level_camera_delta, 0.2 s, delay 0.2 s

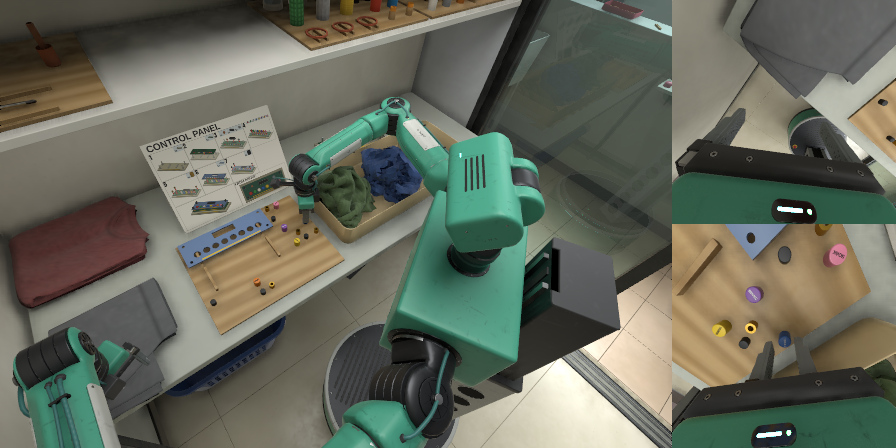R -49 854 707, 1 100 0, -15 0 99, 30. L -379 731 139, -1 100 0, 41 0 91, 110. Base. Camera 1752, 5 78 62, 100 -6 0

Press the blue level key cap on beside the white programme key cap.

R500521502 L500500500
